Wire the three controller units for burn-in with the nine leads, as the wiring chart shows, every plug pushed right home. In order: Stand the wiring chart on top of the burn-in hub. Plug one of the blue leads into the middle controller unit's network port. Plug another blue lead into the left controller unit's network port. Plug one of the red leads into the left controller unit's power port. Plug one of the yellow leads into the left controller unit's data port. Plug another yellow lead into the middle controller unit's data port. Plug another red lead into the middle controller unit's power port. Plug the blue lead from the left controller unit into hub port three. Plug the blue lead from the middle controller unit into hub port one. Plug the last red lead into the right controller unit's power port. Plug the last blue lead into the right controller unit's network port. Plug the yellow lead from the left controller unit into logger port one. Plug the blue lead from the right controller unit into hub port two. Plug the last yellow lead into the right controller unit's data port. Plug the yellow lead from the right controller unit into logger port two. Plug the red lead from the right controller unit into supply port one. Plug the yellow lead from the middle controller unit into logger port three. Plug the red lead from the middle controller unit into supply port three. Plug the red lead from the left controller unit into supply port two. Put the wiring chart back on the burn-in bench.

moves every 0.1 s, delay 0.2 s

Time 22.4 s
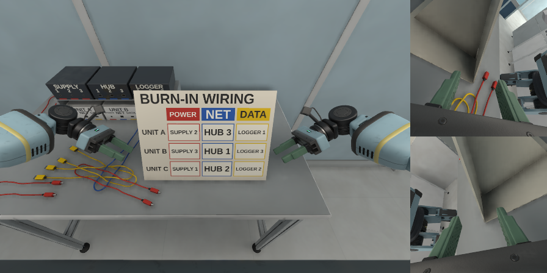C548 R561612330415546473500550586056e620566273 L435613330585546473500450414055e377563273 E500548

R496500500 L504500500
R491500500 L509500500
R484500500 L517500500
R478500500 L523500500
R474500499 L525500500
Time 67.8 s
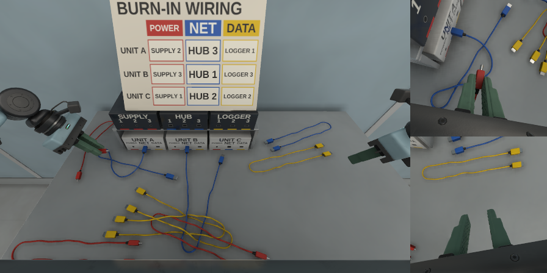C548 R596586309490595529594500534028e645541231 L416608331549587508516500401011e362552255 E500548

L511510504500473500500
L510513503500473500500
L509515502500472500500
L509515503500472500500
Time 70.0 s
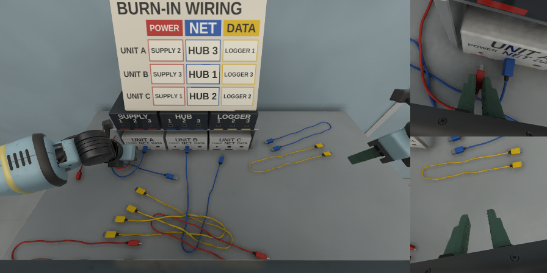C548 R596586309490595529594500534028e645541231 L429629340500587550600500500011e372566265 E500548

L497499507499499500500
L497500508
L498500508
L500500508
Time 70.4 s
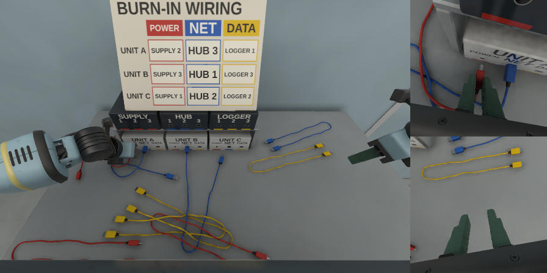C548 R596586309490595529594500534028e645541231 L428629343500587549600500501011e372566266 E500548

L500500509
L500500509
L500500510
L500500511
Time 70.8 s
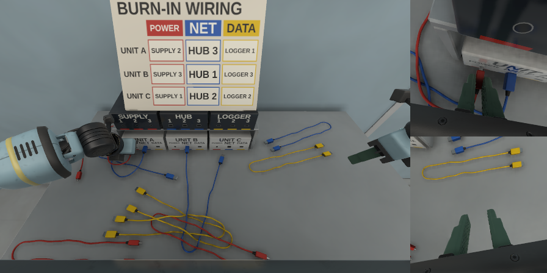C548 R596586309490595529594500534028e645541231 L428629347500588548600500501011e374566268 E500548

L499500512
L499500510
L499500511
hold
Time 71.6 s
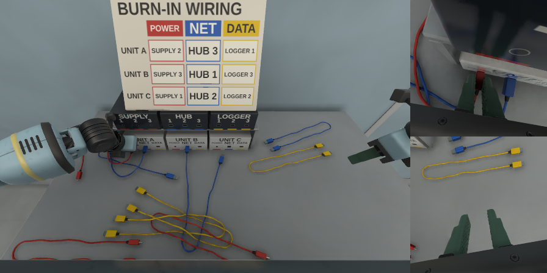C548 R596586310490595529594500534028e645541232 L428629348499589547600500501011e375566270 E500548

L500499504
hold
L500499504502500500514
hold
hold
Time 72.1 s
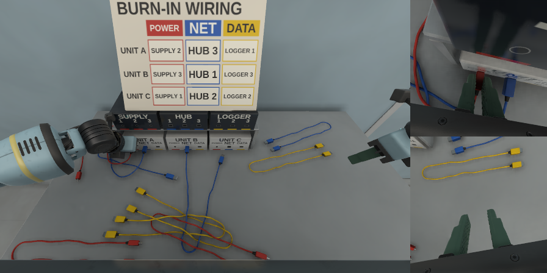C548 R596586309490595529594500534028e645541231 L428629348499588548600500501019e375566269 E500548

hold
hold
hold
hold
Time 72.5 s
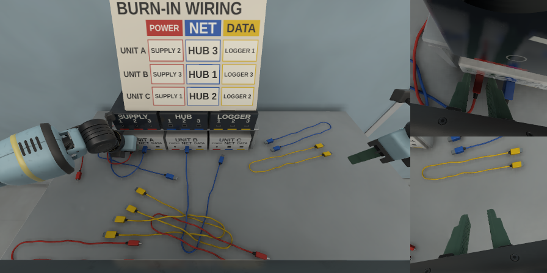C548 R596586309490595529594500534028e645541231 L428629349499587549600500501025e375566269 E500548

L500497498500500500503
L500493495500501500500
L500486491500504500500e491489494
L500482487500508500500
L502480486500514500500
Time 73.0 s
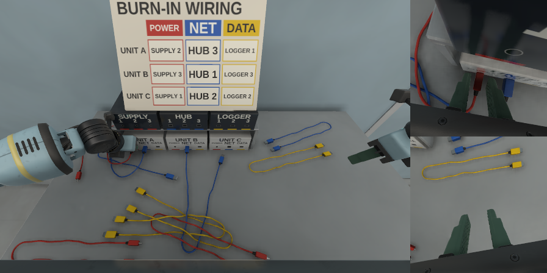C548 R596586309490595529594500534028e645541231 L428626346501587549600500498025e373564268 E500548

L506482486500520500500
L511486488500525500500
L515492489500527500500
L518497489500528500500
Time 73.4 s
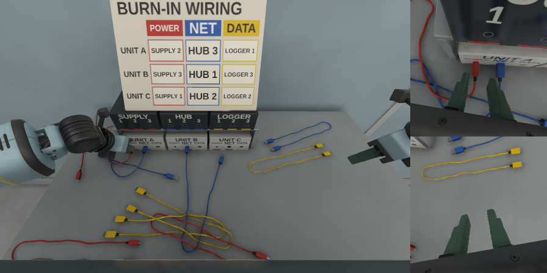C548 R596586309490595529594500534028e645541231 L430618341512587547597500475028e368559263 E500548

L519500489500528500500
L520500489500529500500
L521500488500529500500
L521500489500529500500e504497508
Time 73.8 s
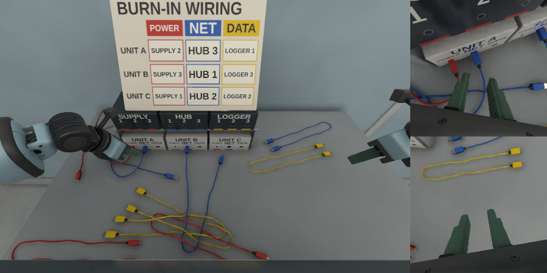C548 R596586309490595529594500534028e645541231 L438617336531587538577500437028e367558262 E500548

L521500489500529500500
L521500489500529500500
L520500489500529500500
L520500488500529500500
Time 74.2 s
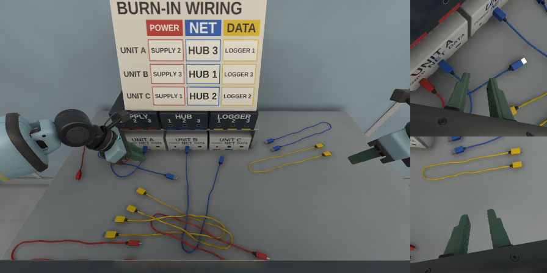C548 R596586309490595529594500534028e645541231 L447617331545587521542500409028e370558266 E500548

L520501488500529500500
L519504490500528500500
L517506491500525500500
L514509493500520500500e515504514
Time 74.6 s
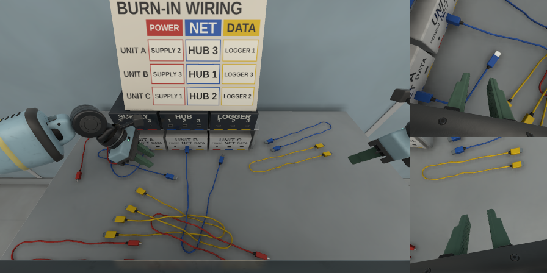C548 R596586309490595529594500534028e645541231 L456617326550587500499500400028e377561273 E500548

L511511495500514500500
L507510497500508500500
L504508498500504500500
hold
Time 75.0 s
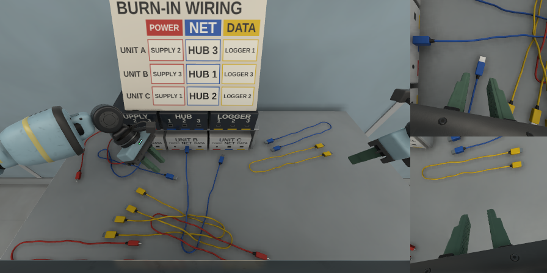C548 R596586309490595529594500534028e645541231 L462621323548586486472500404028e382563278 E500548

hold
L500500500
hold
hold
L501504499
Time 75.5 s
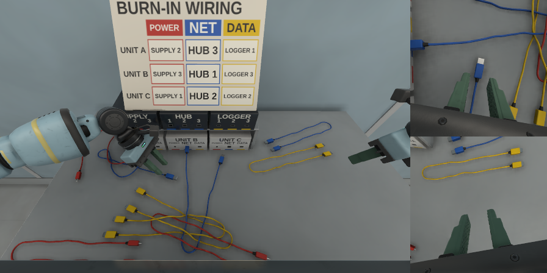C548 R596586309490595529594500534028e645541231 L463623323548587485470500405028e383563278 E500548

L503508499
L505514499500499500500
L506517498
L506517497500499500500
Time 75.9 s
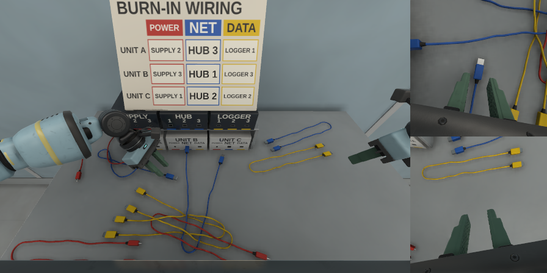C548 R596586309490595529594500534028e645541231 L464626323548587485471500404028e384565278 E500548

L506514498
L505510499
L503507499
hold
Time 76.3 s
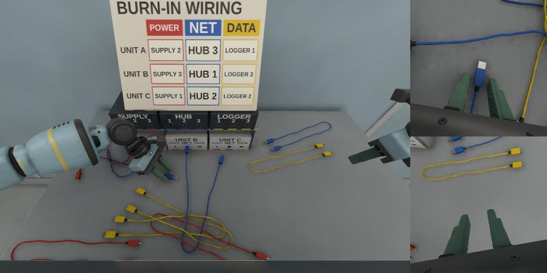C548 R596586309490595529594500534028e645541231 L467632321548587486472500404028e385568279 E500548

hold
L500501500500500500472
hold
hold
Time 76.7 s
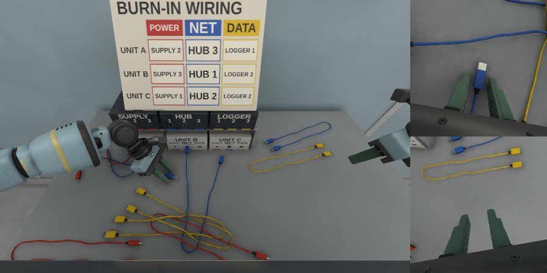C548 R596586309490595529594500534028e645541231 L467633321548587486472500404020e386569279 E500548

L501501500
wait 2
L501498500
L502494499500499500500
L505489497500498500500
L508487495500496500500e497492501
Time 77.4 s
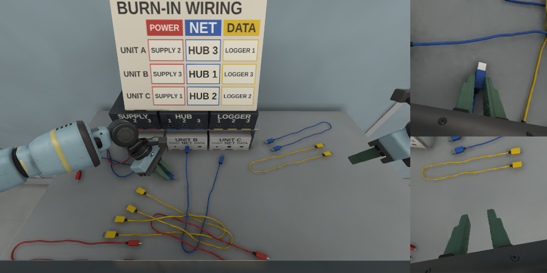C548 R596586309490595529594500534028e645541231 L467632321548587486472500404014e385568279 E500548

L511489493500495500500
L512494492500495500500
L509502494500496500500
L506508496500497500500
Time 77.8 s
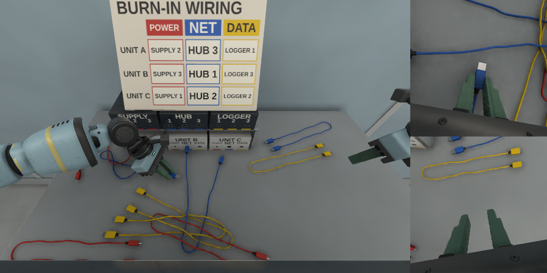C548 R596586309490595529594500534028e645541231 L471627319549587489478500402014e385566279 E500548

L503511498
L500510500500499500500
L500508500
L500505500
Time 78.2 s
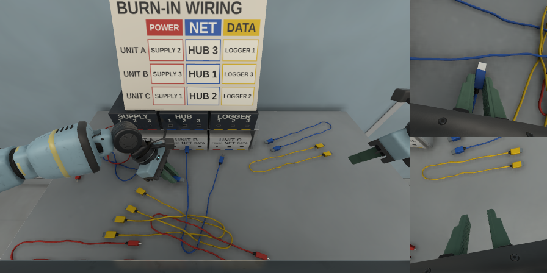C548 R596586309490595529594500534028e645541231 L473631317549587491482500402014e385568279 E500548

hold
L500501500500500500515
L500500500500500500514
L500500500
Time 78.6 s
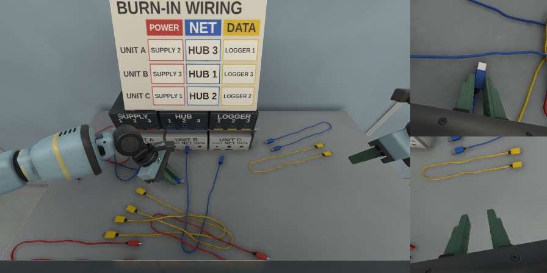C548 R596586309490595529594500534028e645541231 L473633317549587491482500402014e386569279 E500548

hold
L499499500
L497496500
L495491501
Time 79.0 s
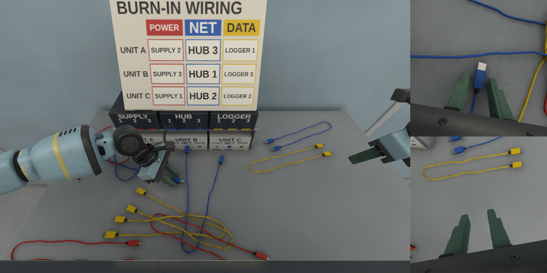C548 R596586309490595529594500534028e645541231 L473632317549587491482500402028e386569278 E500548

L491484502
L489480502
L490483502
L493488501
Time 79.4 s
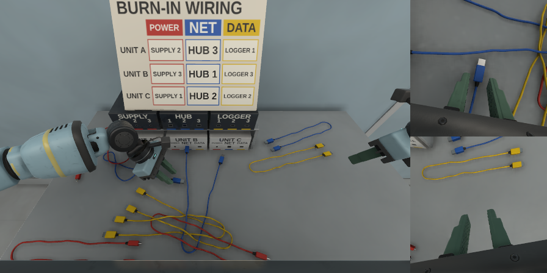C548 R596586309490595529594500534028e645541231 L470626318549587491482500402028e383566277 E500548

L497494500
hold
hold
L500498500500496500505
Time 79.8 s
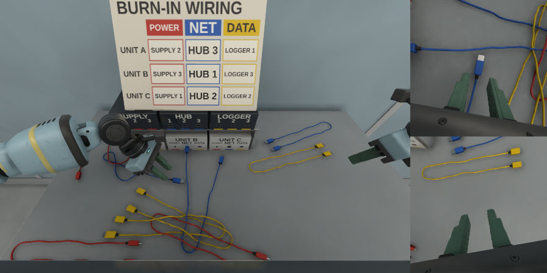C548 R596586309490595529594500534028e645541231 L468623318549587491482500402028e381564277 E500548

L499496499500492500500
L498493499500487500497e491492494
L498490498500482500500
L497487497500478500500
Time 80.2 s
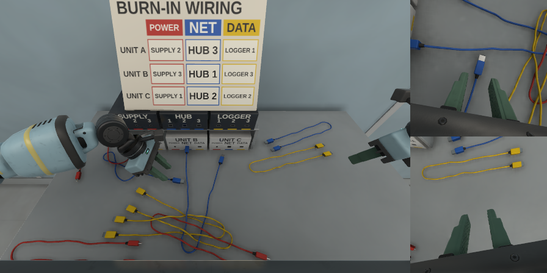C548 R596586309490595529594500534028e645541231 L467621318550587497494500400030e379563275 E500548

L497485497500475499500
L497484497500473499500
L497485497500472500500
L497485497500472500500
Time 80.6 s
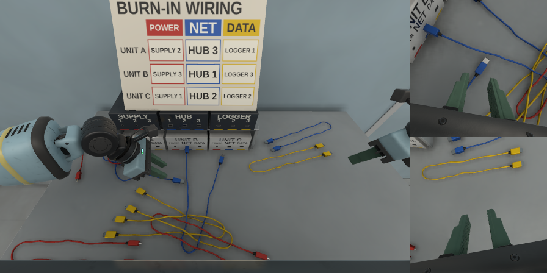C548 R596586309490595529594500534028e645541231 L466615317548587515531500405030e374560270 E500548

L497485497500473499500
L497485497500473499500
L496485497499473500500e504497506
L496486497499473500500e507497509
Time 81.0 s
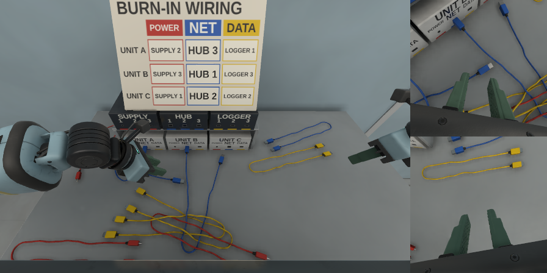C548 R596586309490595529594500534028e645541231 L465608316537586534567500426030e373559269 E500548

L496488496500473500500e509500510
L494491494500472500500
L491494493500472500500
L489498491500473500500
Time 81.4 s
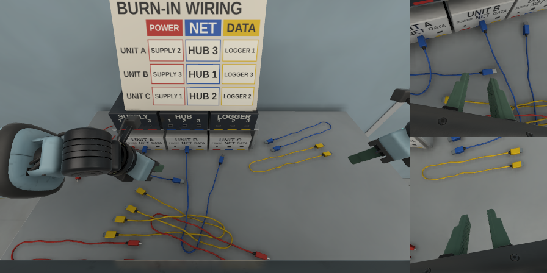C548 R596586309490595529594500534028e645541231 L462603314520587546591500459030e376559273 E500548

L489500490500473500500
L491504491500472500500
L492508493500472500500e518511512
L493511494500472500500e518510512
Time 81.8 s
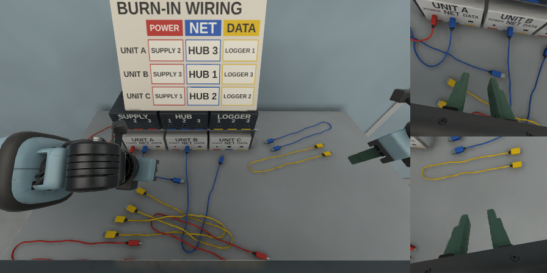C548 R596586309490595529594500534028e645541231 L457603309497587550600500506030e382564278 E500548

L493513494500472500500e519503514
L494515494499471500500e518493517
L494515496500471500500e518487517
L495515496500472500500e518487516
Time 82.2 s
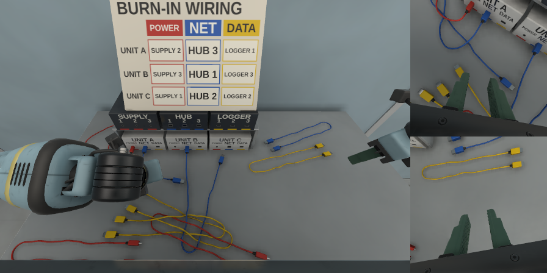C548 R596586309490595529594500534028e645541231 L455608307479587545590500543030e390564284 E500548

L495516496500472500500e517488514
L496516497500473499500e516489512
L497516499500475499500e514491509
L497517500500479500500e511496507
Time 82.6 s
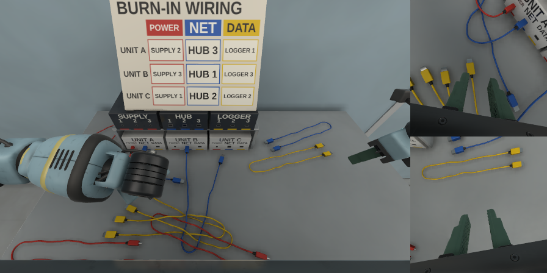C548 R596586309490595529594500534028e645541231 L453615305462587532564500576030e397559290 E500548

L498515501500485500500e507501503
L498512500500492500500e503505500
L499507500500496499500
L500504500
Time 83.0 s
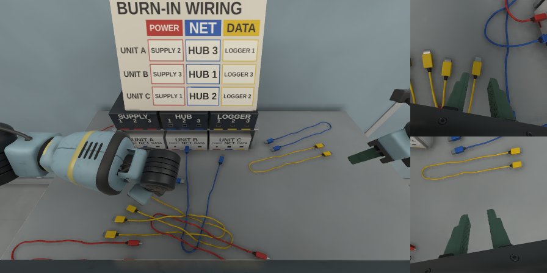C548 R596586309490595529594500534028e645541231 L451622305455586522544500590030e401559292 E500548

L500501500500500500500
hold
hold
L499503501
L497506501
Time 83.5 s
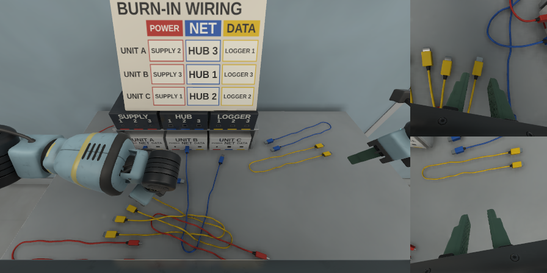C548 R596586309490595529594500534028e645541231 L451623305455587522543500590030e401560292 E500548

L495510501
L493513502500499500500
L492515503
L492515503
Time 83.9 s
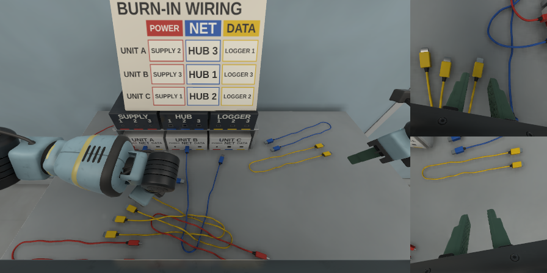C548 R596586309490595529594500534028e645541231 L449627306455587521543500591030e400562290 E500548

L494513502
L495510502
L496507502
L498504501
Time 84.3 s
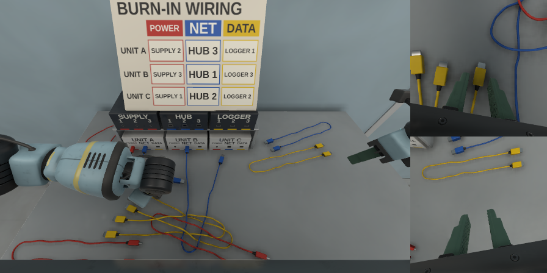C548 R596586309490595529594500534028e645541231 L447633307454586521542500591030e398564289 E500548

hold
L498504501500500500470
hold
hold
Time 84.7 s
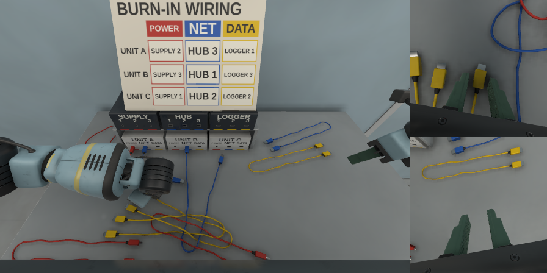C548 R596587310490595529594500534028e645541231 L446633308455587521542500591030e398564289 E500548

hold
hold
hold
hold
L499500502
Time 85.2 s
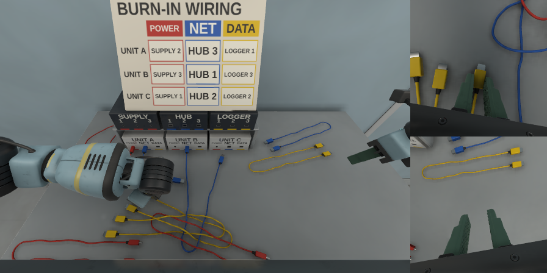C548 R596587310490595529594500534028e645541231 L446633307454587520542501591016e398564289 E500548

L499496503501502499500
L500487504500505500500e497488502
L502479505500509500500e495483503
L503474509500515500500e494480502
L504474515500521501500e492478501
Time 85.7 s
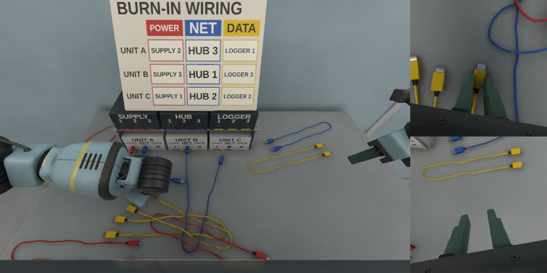C548 R596586309490595529594500534028e645541231 L446629308456587524547500588016e396560289 E500548

L506477521500525501500e491478499
L507484525500527500500e490481497
L508491530500528500500e490485496
L509498532500528500500e492490496
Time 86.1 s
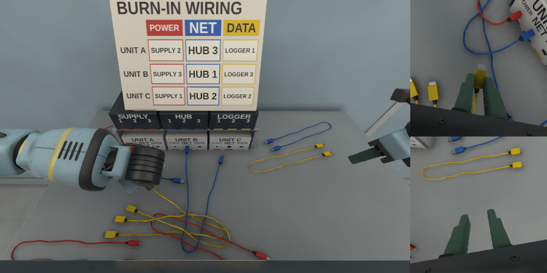C548 R596586309490595529594500534028e645541231 L448619316466587537574500567016e392551289 E500548

L509505531500528500500e492494495
L508513528500527500500e492499495
L506517524500524500500e494503496
L504519520500520500500e495505496
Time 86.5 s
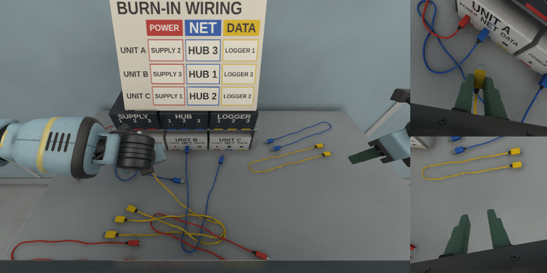C548 R596586309490595529594500534028e645541231 L452619329484587547595500531016e389548287 E500548

L502517517500514500500e498505498
L501514514500510500500e500504499
L501510509500506500500e500503500
L500504506500503500500
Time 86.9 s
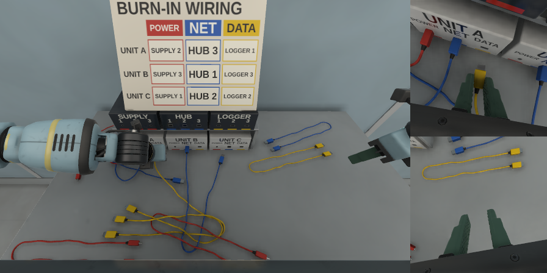C548 R596586309490595529594500534028e645541231 L453627338497587550600501504016e388550286 E500548

hold
L500500501
hold
hold
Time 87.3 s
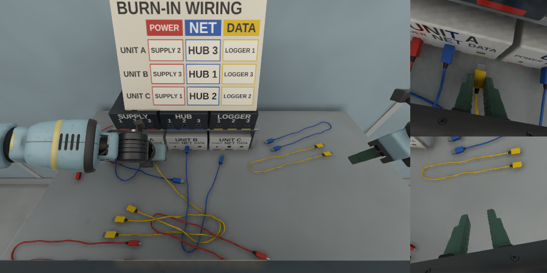C548 R596586309490595529594500534028e645541231 L454629340500587550600500500016e389550286 E500548

L499500502
L498500504
L497499506500500499500
L497499508499500499500
L498499509
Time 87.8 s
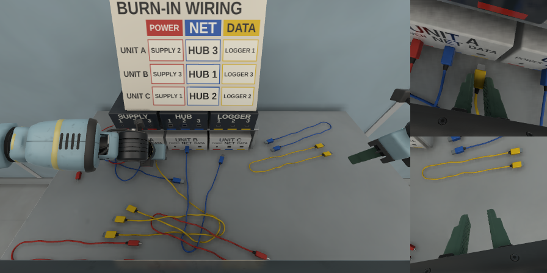C548 R596586309490595529594500534028e645541231 L453629341500587550600500500016e388550286 E500548

L499500510
L500500510
L500500509
L499500511
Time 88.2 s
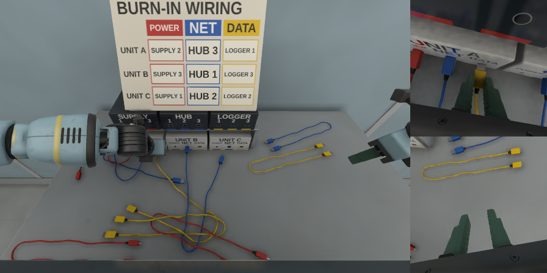C548 R596586309490595529594500534028e645541231 L452629345501587549600499500016e389550287 E500548

L499500513
L499501512
L500500511
hold
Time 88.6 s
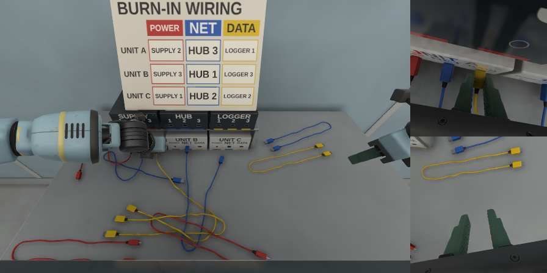C548 R596586309490595529594500534028e645541231 L452629348501588547600500500016e390550288 E500548

hold
L500500507
L500500504
L500499504
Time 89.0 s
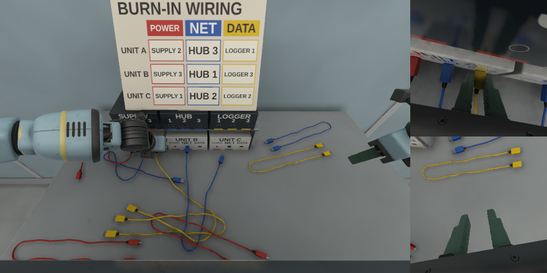C548 R596586309490595529594500534028e645541231 L452629348500588547600500500016e391550288 E500548

L500499504502500500514e501497501
hold
hold
hold
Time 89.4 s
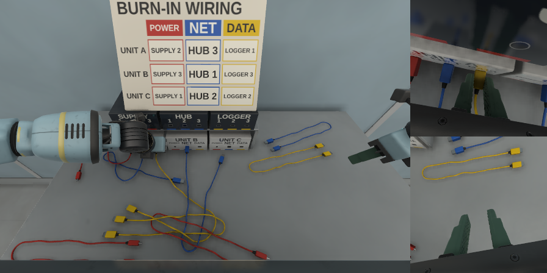C548 R596586309490595529594500534028e645541231 L452628348500587549600500500029e391549288 E500548

hold
hold
hold
R495501499500498500505 L500497498
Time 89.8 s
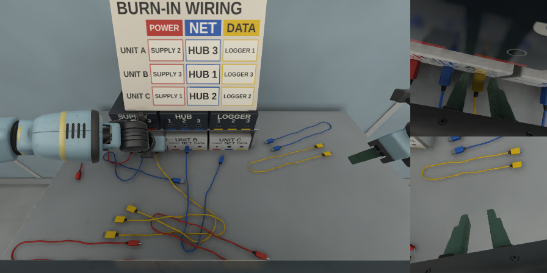C548 R596586309490595529594500534028e645541231 L452629348500587549600500500030e391549288 E500548

R487503498501497500500 L500493495
R477505496501495500500 L499487491499501500500
R468506494501493501497 L498482487
R460507493502492501500e495503520 L493477484499502500500
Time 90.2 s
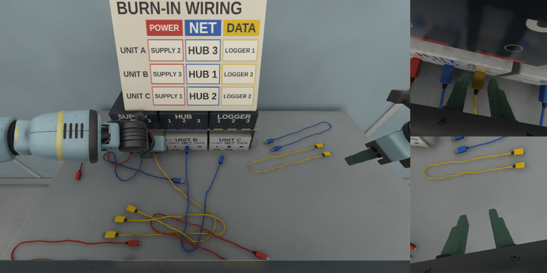C548 R592587309489595529593500537033e644542233 L452626347500587549600500500030e389548287 E500548

R454509492502490501500e493502526 L488475482498503500500
R451509492502489501500 L480475480497505501500
R451510492501490501500 L473477479496506501500
R452510492501490501500 L467478479496506501500e469484468
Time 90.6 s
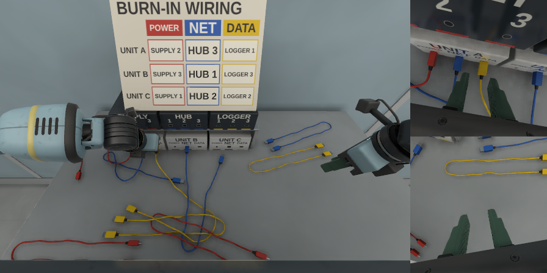C548 R573591306483594530587500549030e642543244 L448616339502588547600500496030e380541280 E500548

R452510492502489501500 L465478478496506501500e471485465
R452509492502489502500 L465478477496507501500
R452510491501490502500 L464478477496507501500
R452510491501490502500 L464478478495507501500
